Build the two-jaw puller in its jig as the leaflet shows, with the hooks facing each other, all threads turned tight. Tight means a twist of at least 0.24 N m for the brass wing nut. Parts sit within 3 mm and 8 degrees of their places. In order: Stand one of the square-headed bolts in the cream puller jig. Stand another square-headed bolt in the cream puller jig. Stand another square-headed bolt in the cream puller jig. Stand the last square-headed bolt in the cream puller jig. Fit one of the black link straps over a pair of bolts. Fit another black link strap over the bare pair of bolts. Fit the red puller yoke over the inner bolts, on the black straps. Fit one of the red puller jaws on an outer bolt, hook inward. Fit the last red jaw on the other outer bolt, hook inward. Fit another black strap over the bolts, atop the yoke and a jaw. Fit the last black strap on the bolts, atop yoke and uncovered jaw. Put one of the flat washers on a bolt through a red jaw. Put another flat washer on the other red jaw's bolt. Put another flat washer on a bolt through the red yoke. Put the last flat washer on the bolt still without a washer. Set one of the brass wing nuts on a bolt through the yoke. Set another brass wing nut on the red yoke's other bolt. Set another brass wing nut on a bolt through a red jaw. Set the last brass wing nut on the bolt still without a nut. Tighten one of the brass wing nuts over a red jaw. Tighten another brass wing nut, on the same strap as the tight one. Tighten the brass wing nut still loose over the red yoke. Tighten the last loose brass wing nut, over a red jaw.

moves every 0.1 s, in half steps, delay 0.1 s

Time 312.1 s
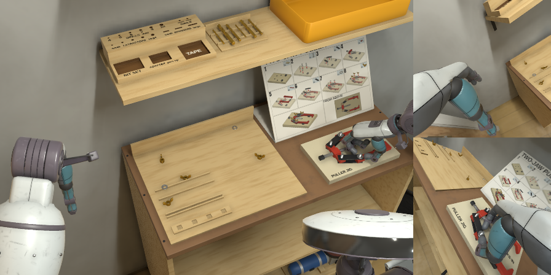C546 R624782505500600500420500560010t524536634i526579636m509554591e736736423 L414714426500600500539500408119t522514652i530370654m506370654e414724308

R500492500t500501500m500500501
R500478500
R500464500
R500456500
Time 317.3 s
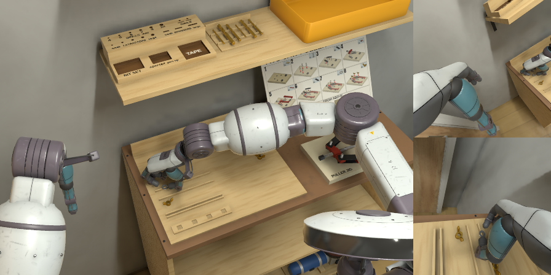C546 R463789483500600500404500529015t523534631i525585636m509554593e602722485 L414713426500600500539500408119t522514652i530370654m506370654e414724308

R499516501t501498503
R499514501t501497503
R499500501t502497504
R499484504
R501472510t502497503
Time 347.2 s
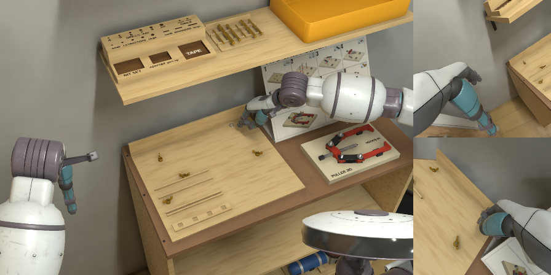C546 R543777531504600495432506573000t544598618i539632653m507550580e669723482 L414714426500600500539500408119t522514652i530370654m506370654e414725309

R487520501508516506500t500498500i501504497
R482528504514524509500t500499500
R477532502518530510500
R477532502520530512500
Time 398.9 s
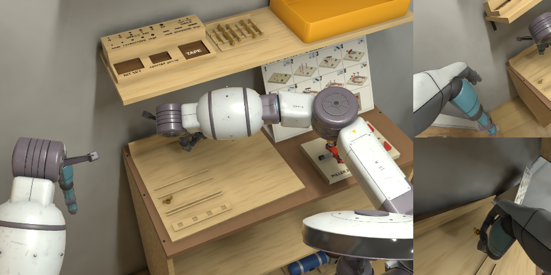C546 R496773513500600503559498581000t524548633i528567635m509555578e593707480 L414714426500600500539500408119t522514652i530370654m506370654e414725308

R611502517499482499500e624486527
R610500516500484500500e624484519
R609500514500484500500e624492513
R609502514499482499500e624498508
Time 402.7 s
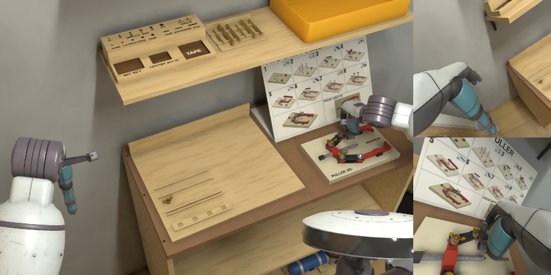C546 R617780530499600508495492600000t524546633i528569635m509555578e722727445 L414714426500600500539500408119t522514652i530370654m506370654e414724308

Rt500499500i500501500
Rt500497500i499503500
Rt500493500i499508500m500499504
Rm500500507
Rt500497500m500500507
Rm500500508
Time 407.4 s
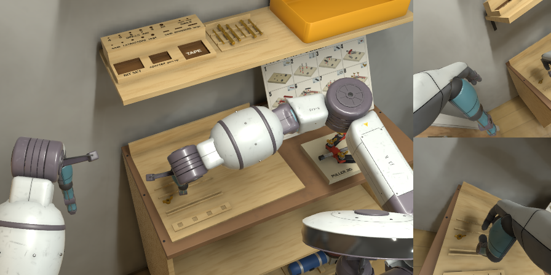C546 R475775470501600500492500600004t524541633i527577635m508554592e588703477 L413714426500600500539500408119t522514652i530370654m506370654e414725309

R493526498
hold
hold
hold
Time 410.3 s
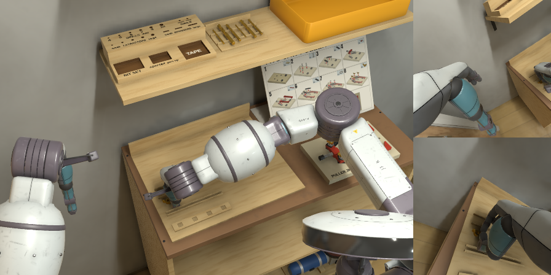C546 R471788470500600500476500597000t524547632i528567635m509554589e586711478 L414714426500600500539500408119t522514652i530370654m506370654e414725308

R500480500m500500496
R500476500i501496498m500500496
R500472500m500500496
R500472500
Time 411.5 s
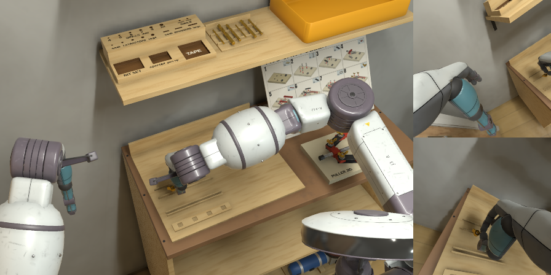C546 R485773473499600501477499597000t524548632i528567635m509555579e598702480 L414714426500600500539500408119t522514652i530370654m506370654e414725308

R610500527500504500500e604494521
R609500526500504500500e606498517
R606500523501504499500e607498513
R607500524501504499500e607500507
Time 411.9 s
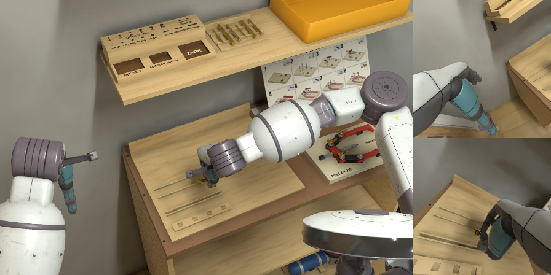C546 R505773478498600502480498598000t524548632i528567635m509555579e621702484 L414714426500600500539500408119t522514652i530370654m506370654e414725308

R609502523e610500502
R610502524500504500500e613502496
R607500524500506500500e612506492
R607500524e611508485
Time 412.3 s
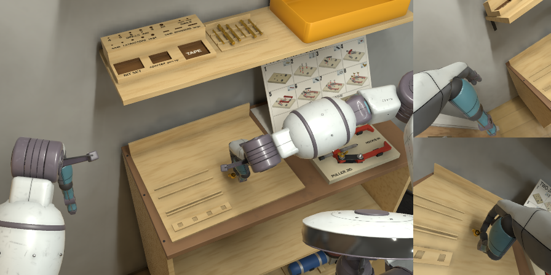C546 R531773484498600503483497598000t524548632i528567635m509555579e645703483 L414714426500600500539500408119t522514652i530370654m506370654e414725308

R607500524500504497500e615510481
R607500524501504499500e612518475
R607500524501504499500e614516468
R607500524501504499500e612516461
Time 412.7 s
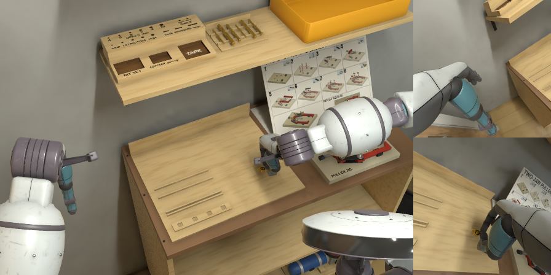C546 R555773489498600504485495599000t524548632i528567635m509555579e670706478 L414714426500600500539500408119t522514652i530370654m506370654e414725308

R607500524500504500500e614524454
R607500524500504500500e611530448
R607500524501504499500e608530442
R609500523501504499500e604532435
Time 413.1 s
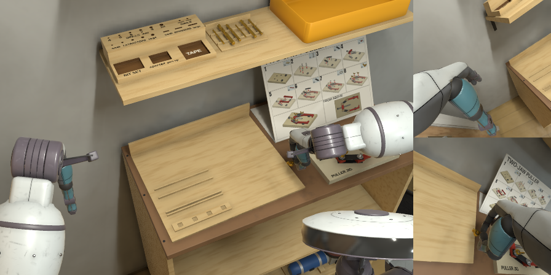C546 R578773494498600505488495599000t524548632i528567635m509555579e695712467 L414714426500600500539500408119t522514652i530370654m506370654e414725308

R609502523500504500500e603540428
R606500523501504501500e600542422
R607500524503504500500e590552421
R607500524501504499500e582560421
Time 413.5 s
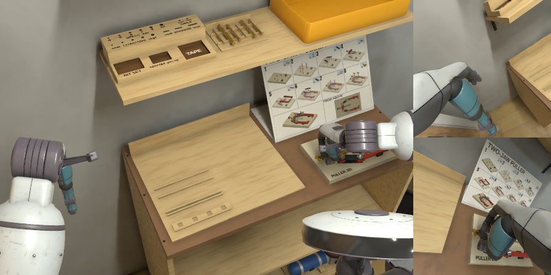C546 R601773500497600506491493599000t524548632i528567635m509555579e717721450 L414714426500600500539500408119t522514652i530370654m506370654e414724308

R607502524501506499500t501504498m500501500e578554416
R606500523
R601500521501504501500
R579508518501504501500
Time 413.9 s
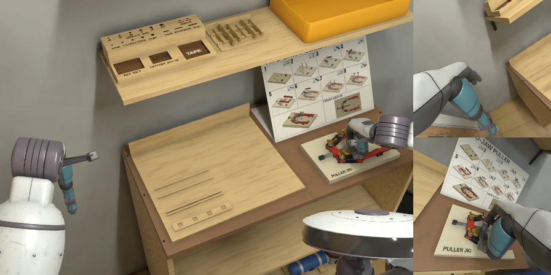C546 R621773504497600507494493600000t524548632i528567635m509556579e732732431 L414714426500600500539500408119t522514652i530370654m506370654e414724308

R552514514
R524510507
R507504502
hold
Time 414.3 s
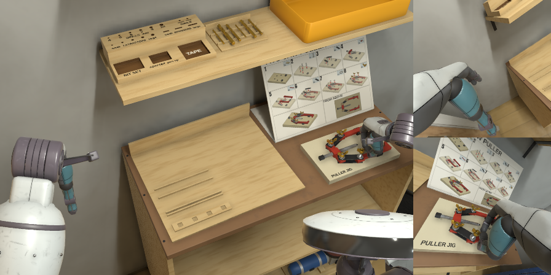C546 R628775506497600508495492600000t524548632i528567635m509556579e735735425 L414714426500600500539500408119t522514652i530370654m506370654e414724308

hold
R499506499
R500514497
R500516497
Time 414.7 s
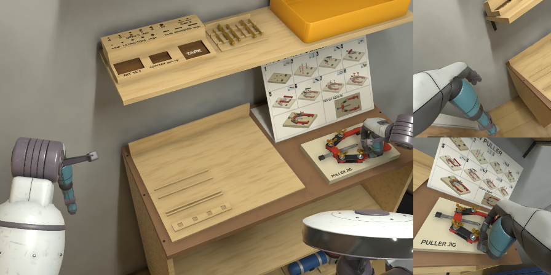C546 R628777505497600508495492600000t524548632i528567635m509556579e735735425 L414714426500600500539500408119t522514652i530370654m506370654e414724308

R499514499
hold
hold
R500500500
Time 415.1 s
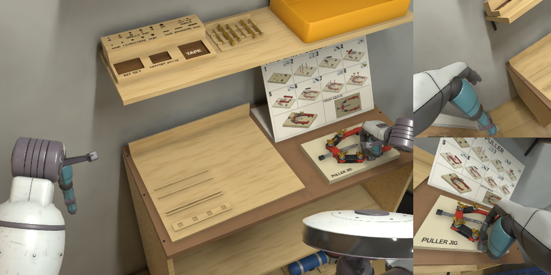C546 R628779505497600508495492600000t525548632i528567635m509556579e736735425 L414714426500600500539500408119t522514652i530370654m506370654e414724308

hold
Rt501503499i500497499
Rt500501500i500499500
Rt500499500i500501500
hold
Rt500499499i500501499
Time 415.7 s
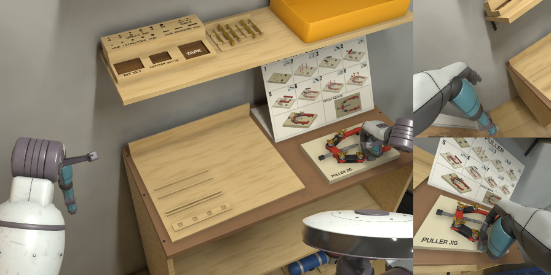C546 R628779505497600508495492600000t524546632i528568635m509556579e736735425 L414714426500600500539500408119t522514652i530370654m506370654e414724308

Rt500499500
Rt500497500i500503500
Rt500494500i499507500m500499504
Rt500494501m500500507
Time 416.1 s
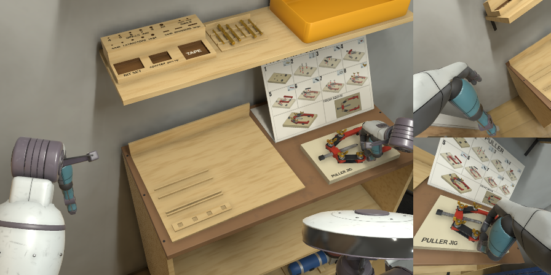C546 R628779505497600508495492600000t524544632i528571635m509556580e736735425 L414714426500600500539500408119t522514652i530370654m506370654e414724308

Rt500497501i499505500m500500507
Rm500500508
Rm500499506
R500498500m499499505
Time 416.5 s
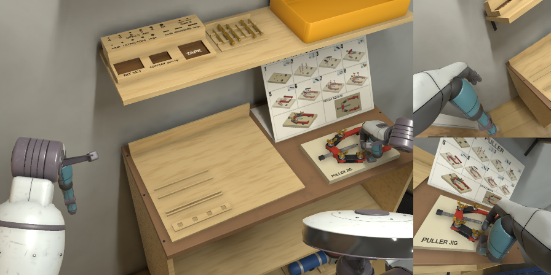C546 R628779505497600508495492600005t524540633i527576635m509555588e736735425 L414714426500600500539500408119t522514652i530370654m506370654e414724308

R500486500m499500503
R500470500m500500502
R500456500
R500452500
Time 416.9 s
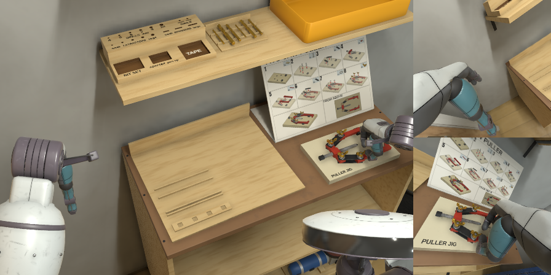C546 R628774505497600508495492600005t524540633i527576635m508554592e735735425 L414714426500600500539500408119t522514652i530370654m506370654e414724308

R500468500499500501500
R500488500
R500500500500500500500
hold
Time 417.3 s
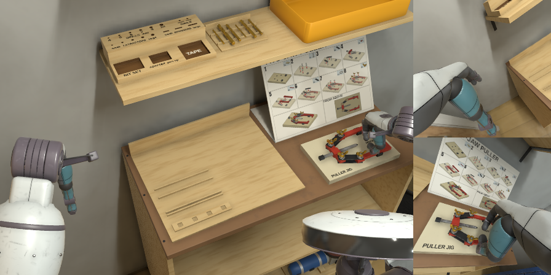C546 R628769505497600507495492600005t524540633i527576635m509554593e735734426 L414714426500600500539500408119t522514652i530370654m506370654e414724308

Ri500500501
Rt500496505i498506507
Rt500485515i496522517
Rt500465520i495540518
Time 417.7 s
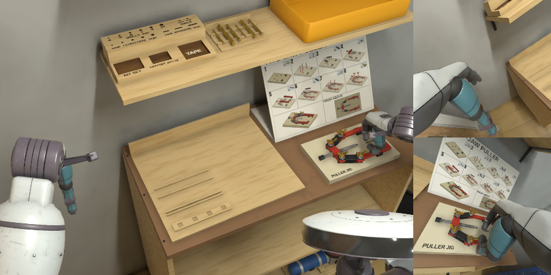C546 R628769505497600508495492600021t524531644i523591649m509554593e735734426 L414714426500600500539500408119t522514652i530370654m506370654e414724308

Rt497454513i497541510
Rt499466505i499530500
Rt498480499
Rt499492499
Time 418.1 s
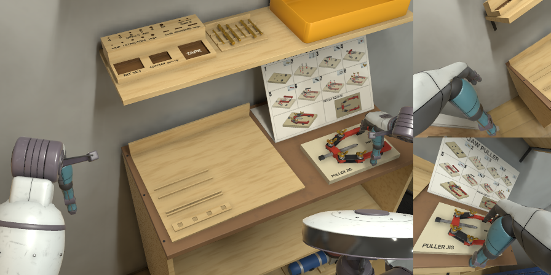C546 R628769505497600508495492600082t522489653i521629653m509554593e735734426 L414714426500600500539500408119t522514652i530370654m506370654e414724308

Rt499495499
hold
hold
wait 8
R490500498496500499500t500506502i500493502
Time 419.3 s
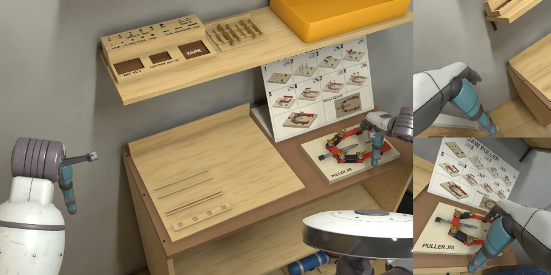C546 R628769505497600508495492600086t522486652i521629653m509554593e735734426 L414714426500600500539500408119t522514652i530370654m506370654e414724308

R482500498490500496500t500509502i500489502
R479500498490500496500t500512501i500487501
R479500498492494497500t500511500i500489500
R487500498494464497500t500510500i500490500
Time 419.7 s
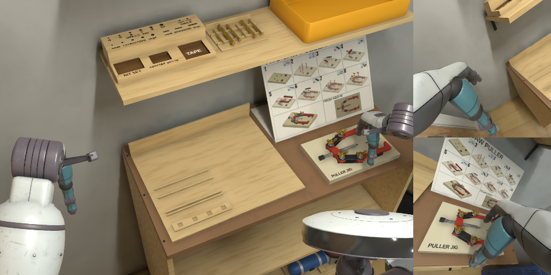C546 R623769504500600500489500599064t522500653i521613654m509554593e732732432 L414714426500600500539500408119t522514652i530370654m506370654e414724308

R497500500499432499500t500510500i500490500
R504498499499418501500t500510500i500489500
R504498499500418503500t500510500i500489500
R501500501500418503500t500510500i500489500
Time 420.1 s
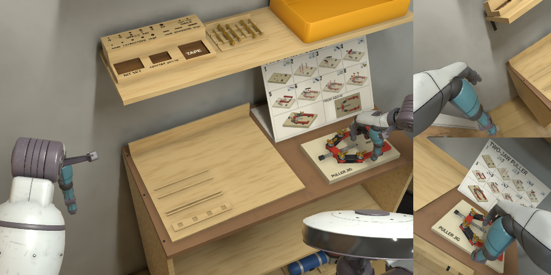C546 R623769504501600500442501581047t522510653i521601655m509554593e735734425 L414714426500600500539500408119t522514652i530370654m506370654e414724308

R500500503500420503500t500510500i501489500
R500500503499420504500t500510500i501489500
R501500501497418503500t500509500i501489500
R501498501499416501500t500510500i501489500e477482539 Le501500501
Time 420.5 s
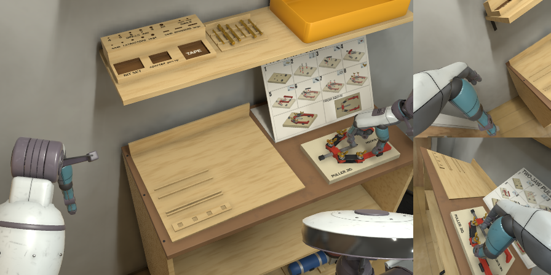C546 R623769504500600501406500534029t522522654i522588655m509554593e734734427 L414714426500600500539500408119t522514652i530370654m506370654e414724308

R500500503499414501500t499510500i500495500
R500500503499408501500t500511500i501495500e457472564 Le501500501
R499502501497400500500t500501499
R499498501499396499500t501504499i501492499m500500498e434470584
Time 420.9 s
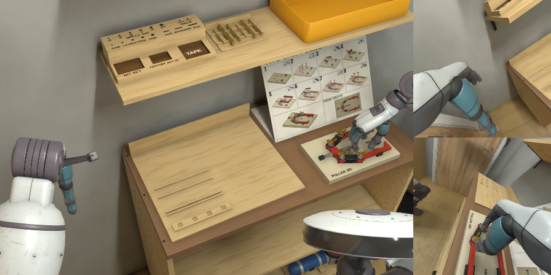C546 R623769504499600501409500458015t521532653i524580655m509554593e726729440 L414714426500600500539500408119t522514652i530370654m506370654e414725308

R497502500497394497500t500502500i500499500m499500500
R499498501497396497500t500501500e425470578
R499498501497402497500t500504499i500498499m500500499 Le501496499
R499496501499438499500t500502500i500502500m500500501
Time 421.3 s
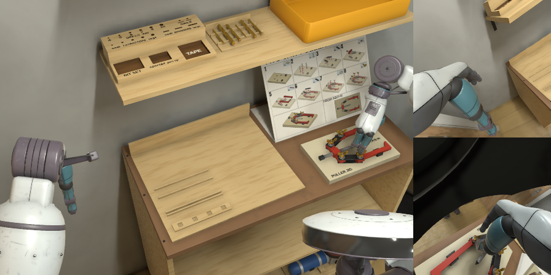C546 R623769504499600501460500408010t522535653i524577654m508555592e712723455 L414714426500600500539500408119t522514652i530370654m506370654e414725309

Rt500502500i500499500m501500500
R503502497t500504499i500497499m500500498
Rt501508498i501492498m500499496
Rt499499501i499503501m500500501
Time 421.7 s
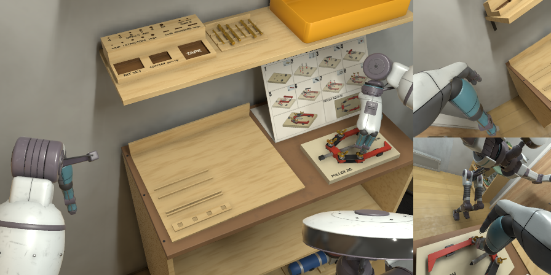C546 R623769504499600500463500407002t522541652i524573653m509554590e710722457 L414714426500600500539500408119t522514652i530370654m506370654e414724308

R499500501499498499500
R500502500t499498502i499504502
R500510500t500502500i500498500
R501518499t501508498i501492498m500500497
